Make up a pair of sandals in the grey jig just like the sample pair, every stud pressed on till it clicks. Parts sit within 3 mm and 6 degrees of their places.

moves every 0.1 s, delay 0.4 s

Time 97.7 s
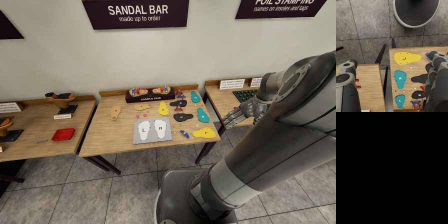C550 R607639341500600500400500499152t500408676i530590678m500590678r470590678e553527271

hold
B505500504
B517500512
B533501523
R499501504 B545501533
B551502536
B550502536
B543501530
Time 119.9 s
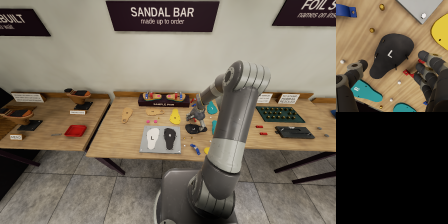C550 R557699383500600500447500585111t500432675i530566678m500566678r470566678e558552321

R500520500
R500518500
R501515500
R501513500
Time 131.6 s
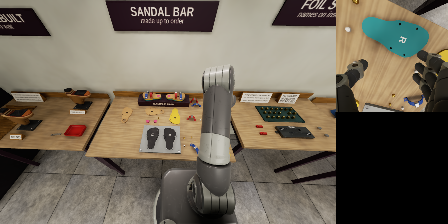C550 R599699378500600500524500403108t500433676i530565678m500565678r470564678e545561332

hold
R499500499500500500500
hold
hold
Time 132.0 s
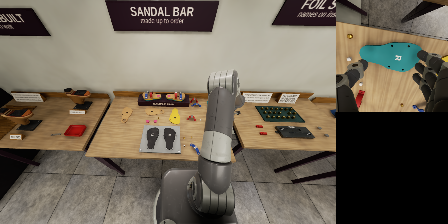C550 R612701380500600500507500400108t500433676i530565678m500565678r470564678e552567335

Rt500491500i500508500m500509500r500509500
Rt500477497i500527496m500526496r500527496
Rt500457487i500541489m500543488r500541489
Rt500459483i500540485m500543483r500540485
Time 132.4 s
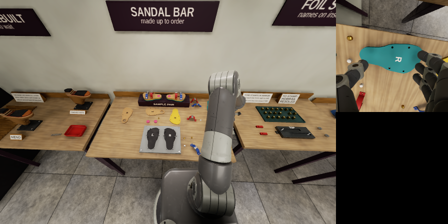C550 R613701380500600500506500400108t500433676i530565678m500565678r470564678e552568336

Rt500469484i500530485m500530485r500530485
Rt500482489
Rt500490494
Rt500495496
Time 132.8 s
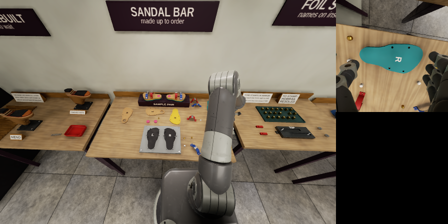C550 R613701380500600500506500400152t500399668i530602670m500604669r470603670e552568336

hold
Rt500499498
hold
hold
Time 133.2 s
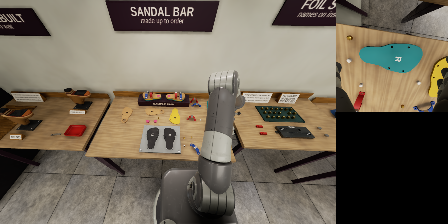C550 R613701380500600500506500400152t500382658i530618661m500618661r470618661e552568336

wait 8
R500507502
R500514503
R500522502
R501526501
R500528501
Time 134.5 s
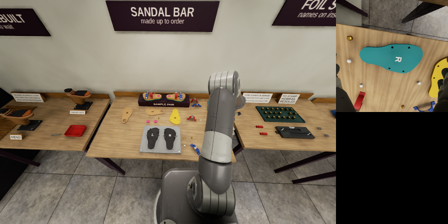C550 R613701380500600500506500400152t500380656i530618660m500618660r470618660e552568336

R500526501
R500520500
R500514500
R500507499
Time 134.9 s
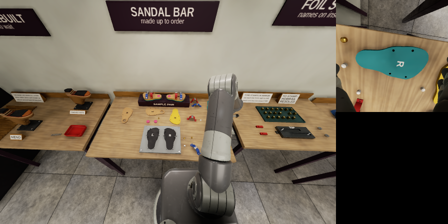C550 R613710381500600500506500400152t500380656i530618660m500618660r470618660e554573339

R500502500
hold
Rt500504504i500495502m500495503r500495502
Rt500512510i500487508m500487508r500487508
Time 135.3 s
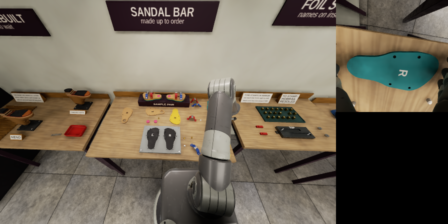C550 R613720381500600500506500400152t500380656i530618660m500618660r470618660e556580342

Rt500512511i500488508m500487509r500488508
Rt500501501i500499500m500500499r500500499
Rt500506504i500496502m500496502r500496502
Rt500509505i500494503m500494503r500494503
R499502499500500500500t500509506i500493505
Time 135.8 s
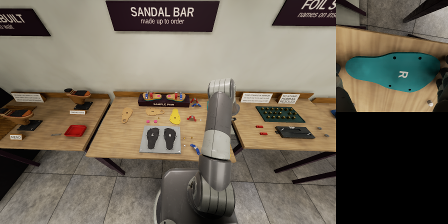C550 R613720381500600500506500400152t500383659i530614663m500614663r470614663e557580342

R499505499r500494504
R499508500i500496503r500496503
R499509500i500496502
hold
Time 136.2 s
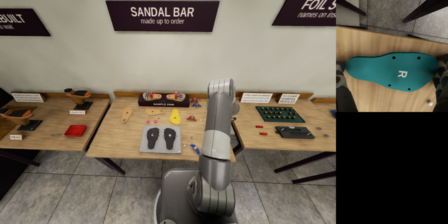C550 R613720381500600500506500400152t500389663i530610665m500610665r470610665e556580342

hold
R499505499
R499501499
R499496500
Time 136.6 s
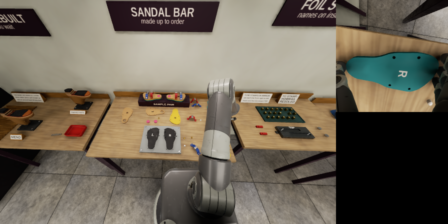C549 R613720381500600500506500400152t500390664i530608666m500609665r470609666e556580342

R498489500500499500500
R494479498500495500500
R486472497500488500500t500505503i500499501
R473471494500478500500m500493504
R461474492500469500500
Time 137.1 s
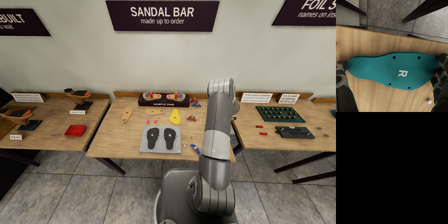C550 R612718381500600500506500400152t500391665i530605668m500610666r470605668e556579341

R454480490499463500500
R452485489499461500500
R451490489499461501500
R451493490499461501500
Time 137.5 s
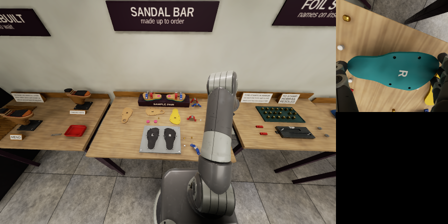C550 R601705378500600501538500407152t500392666i530604669m500610665r470605669e549564334

R451497490500460501500e493483484
R451499489500460500500e494485485
R451499489499461500500
R451499490499462501500
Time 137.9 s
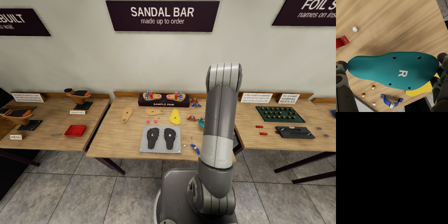C550 R583701374500600500580500440152t500392666i530604669m500610665r470605669e544555327

R451500490499461501500t500504502m500492505r500499500
R452501489500461501500
R451500489500461501500
R451500489500461500500
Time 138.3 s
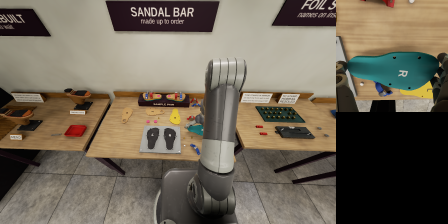C550 R561700370501600500600499497152t500392666i530604669m500610665r470605669e540548320

R450500489499461500500
R451500489499461501500
R452500489500461501500
R453500490500462501500
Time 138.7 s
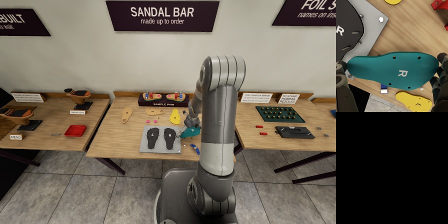C550 R539700365500600500583500556152t500391665i530604669m500609666r470603669e535545317

R458500491500467501500
R466500493500473500500
R477500495499481500500
R486499497499489501500
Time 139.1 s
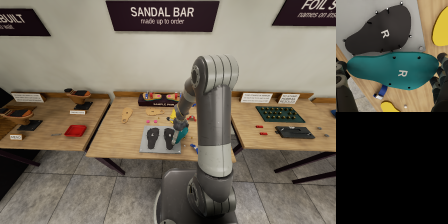C550 R517700360500600500536500593152t500391665i530604669m500609666r470603669e529544315

R494499499500495501500
hold
hold
R495504499500500498500
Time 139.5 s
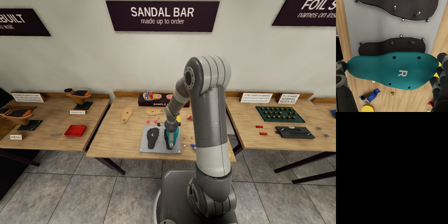C550 R504700357500600499499501600152t500391665i530604669m500609666r470603669e524544314

R491507498501500497500
R491509498501500497500
R495510499500500498500
R499509500
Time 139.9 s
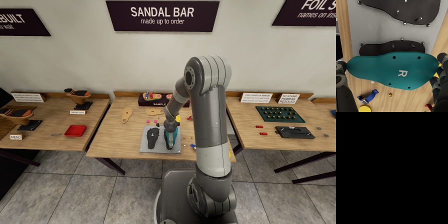C550 R503700357500600500497500600152t500391665i530604669m500609666r470603669e524544314

R500507500
R500508500
R500510500
R501513500
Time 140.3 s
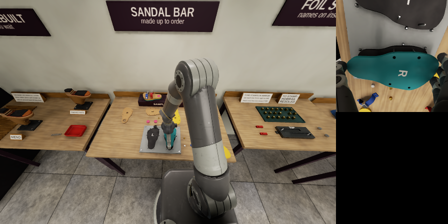C550 R500704357504600500496500600152t500391665i530604669m500609666r470603669e517547316

R500515500
R500514500
R500511500
R501507500
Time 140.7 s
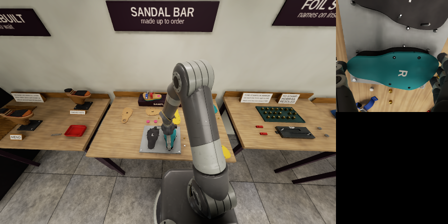C550 R500708357504600500496500600152t500391665i530604669m500609666r470603669e516549318

hold
hold
Rt500503502m500495503
Rt500501501m500498501
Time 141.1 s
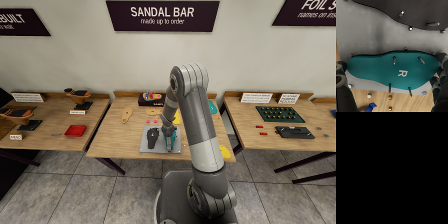C550 R500714357504600500496500600152t500391665i530604669m500609666r470603669e514554322

Rt500499499i500501499m500501499r500501499
Rt500498498i500503498m500502498r500503498
Rt500497497i500504497m500503497r500504497
Rt500495496i500505496m500505497r500505497
Ri500507495r500507496
Ri500506496m500502499r500506496
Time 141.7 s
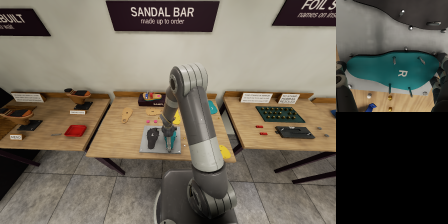C550 R500714357504600500496500600152t500390664i530605668m500611665r470604668e514554322

Rt500498498i500505497r500505497
hold
R500499500
R500495500
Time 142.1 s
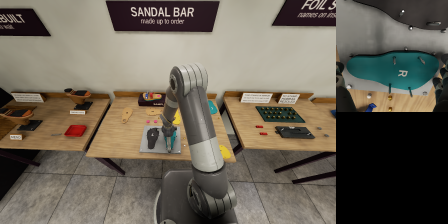C550 R500714357504600500496500600152t500386661i530611664m500616662r470610665e514554322

R500490499t500503503i500495503m500496502r500496503
R500486499t500510509i500488509m500488508r500488509
R500484500t500511509i500488509m500488508
R500483501t500513509i500487509m500489508r500488508
R500481501500499499500t500514509i500487508m500488508r500486509
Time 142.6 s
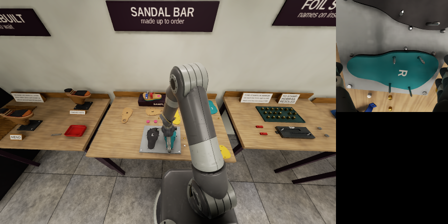C550 R500713357504600500496500600152t500385659i530614663m500615662r470614663e515552321

R501479505500496500500t500512508i500487507m500489507r500487507
R503480511500491500500t500510506i500488504m500488506r500487505
R509487527500480500500t500512503i500489502m500488503r500487502
R512496542499470501500t500512502i500488501m500489502r500488501
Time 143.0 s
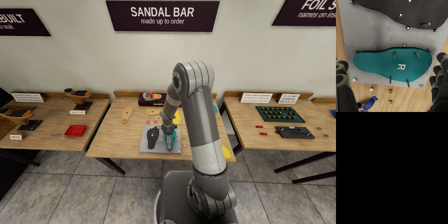C550 R500707357504600500496500600152t500394668i530602671m500603670r470602671e516549318

R515500550499464501500t500507500i500488500m500487500r500489499
R516501552499462501500t500497500i500489500m500488500r500489500
R515500551500462501500t500501500i500496500m500489500r500496500
R515500551500462501500t500510500i500496500m500495500r500495500
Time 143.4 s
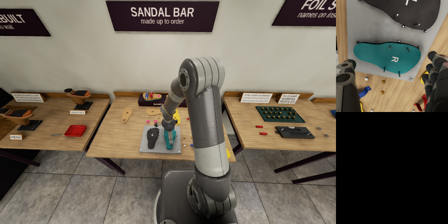C549 R501699363504600502479499598152t500407675i530586678m500589678r470586678e522546316

R515500551500462501500i500497500m500496500
R514501549500464501500t500511500m500498500
R512504543500468500500t500502500i500498500m500497500r500498500
R510507534500474500500t500514502i500491501m500491501r500491501
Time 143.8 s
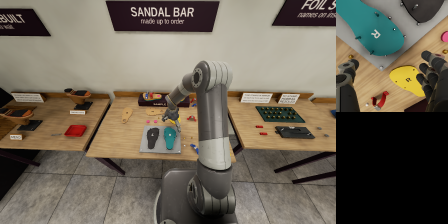C550 R508699385502600501430500571139t500411676i530573678m500574678r470573678e534554327

R506509522500484500500t500503499i500499500m500500499r500501500
R503509511501492500500t500508500i500497500m500498500r500497500
R501506504501496500500t500498498i500504499m500505499r500504499
Rt500498499m500503500
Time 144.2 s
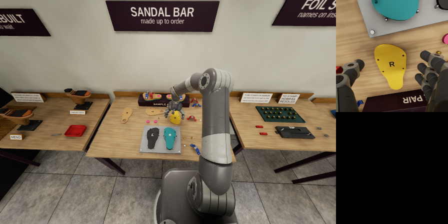C550 R514700406500600500403500524123t500424677i530571678m500570678r470570678e544567336

hold
Rr500502500
R500501500
R499505500
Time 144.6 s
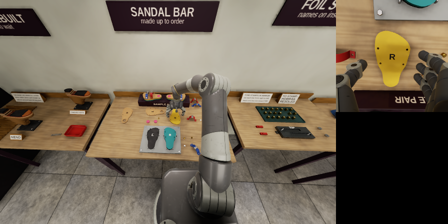C550 R516703413500600500400500507114t500430677i530567678m500567678r470567678e546574340

R498510500
R499514500
R500516500
R500515499e502510505
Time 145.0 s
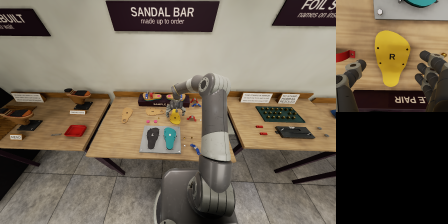C550 R516703413500600500400500507119t500428676i530570678m500570678r470570678e546574340

R500513500e502509504
R500511500e500508504
R500511499e499507504
R500510500e499506503
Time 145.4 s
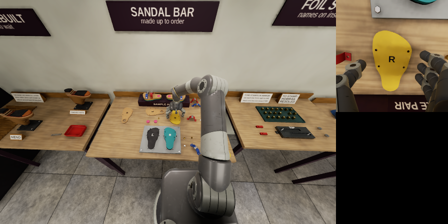C550 R516709413500600500400500508119t500428676i530570678m500570678r470570678e545577342

R500508500t500505500i500495500m500495500r500495500e499506503
R500504500t500513500i500487500m500488500r500488500e500503501
Ri500487500m500487500r500487500e499501501
Ri500487500m500487500r500487500
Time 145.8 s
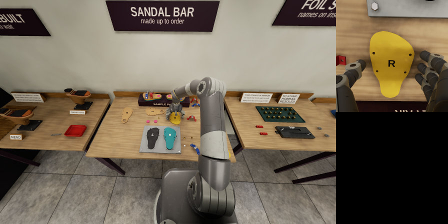C550 R516715413500600500400500508119t500428676i530570678m500570678r470570678e545581344

Rt500506500i500494500m500494500r500494500
Rt500496500i500499500m500494500r500495500
Rt500497500i500498500m500500501r500500501
Rt500500501i500497501m500499501r500499501
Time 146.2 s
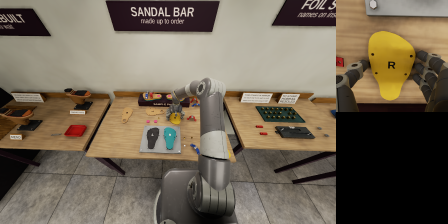C549 R516716413500600500400500508103t500436676i530561678m500562678r470561678e545582345

Rt500506500i500493500m500494500r500495500
Rr500494500
Ri500493500
R501502499500496499500t500505500i500493500m500495500
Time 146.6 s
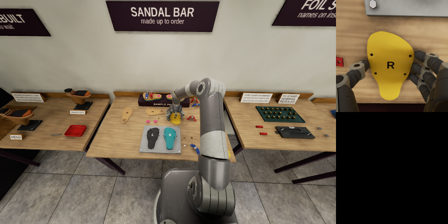C549 R515716413499600500400499507098t500435676i530557677m500556678r470556678e546582345

R502502498500491499500
R502503496499485499500
R502503494499480499500t500506500r500499500
R502503494500478499500
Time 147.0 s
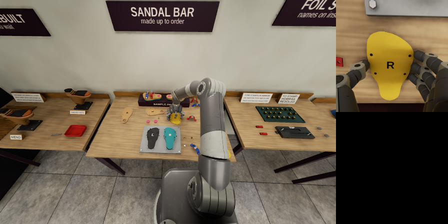C549 R515716413499600500400499507095t500437676i530556678m500554678r470553678e546582345

R502502494500478499500
R502503495500482498500
R502503497500487498500
R502503497499493499500
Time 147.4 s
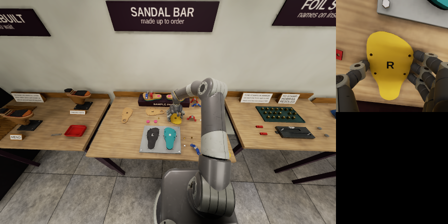C550 R516716412499600500401499486094t500436676i530555678m500554678r470551678e548582344

hold
hold
hold
Rt500503500i500497500m500498500
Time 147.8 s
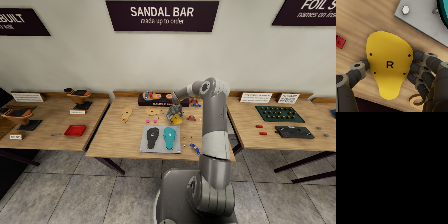C549 R516716411500600500408500461094t500437676i530555678m500554678r470551678e550581344

Rt500500501i500501500m500501500
Rt500498500i500502500m500502500r500502500
Rt500497500i500503500m500503500r500503500
Rt500496500i500504500m500504500r500505500
Rt500493500i500509500m500511500r500514500
Rt500491500i500516500m500518500r500522500
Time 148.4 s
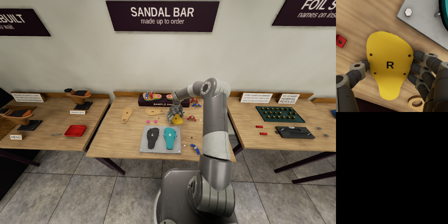C549 R516716410499600500409499459095t500436676i530556678m500554678r470551678e550582344

Rt500495500i500517500m500519500r500523500
Ri500509500m500514499r500519499
Ri500501500m500503500r500512499
Ri500497500m500496500r500503499
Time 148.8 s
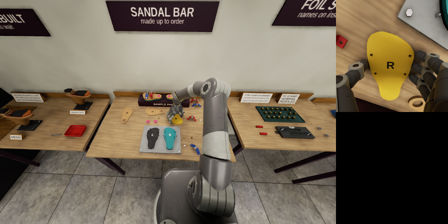C549 R517716410499600500409499459106t500431676i530562678m500561678r470558678e550582344

Ri500496500m500494500r500494500
R500499500t500503501i500497501m500498501r500497501
R500494500t500513501i500494501m500495501r500494502
R500485500501504500500t500523501i500490502m500491502r500491503
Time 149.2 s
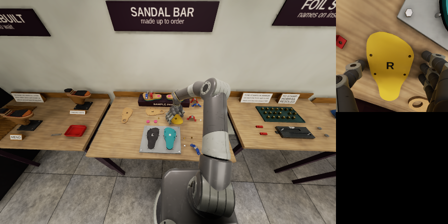C550 R517716410499600500409499459125t500427676i530573678m500576678r470580677e550582344

R500477501501511500500t500532500i500485502m500485502r500484503
R501476504500521500500t500491499i500503499m500501499r500499499
R500481506499532500500r500502498
R500486507500538500500
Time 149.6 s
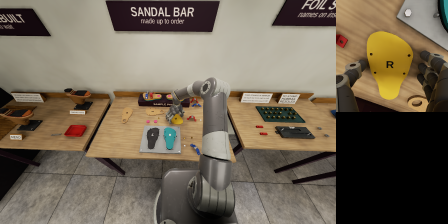C550 R516714410500600500408500460114t500433676i530569678m500570678r470574678e550581343

R500490506500540500500r500502499
R500492507500540500500m500502500e491498500
R500494508500540500500i500501500
R501497507500540500500
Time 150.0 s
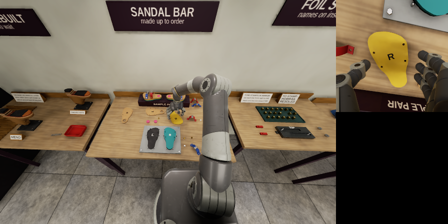C550 R517705412500600500400500497110t500434677i530567678m500567678r470569679e548575341

R500498506500539500500
R500499505500532500500
R500499504500522500500
R500499502500513500500
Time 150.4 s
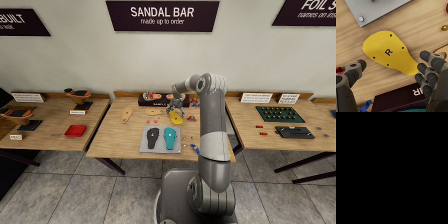C550 R517702416500600500422500562119t500428676i530570678m500570678r470570678e541573340

hold
R500500500
hold
hold
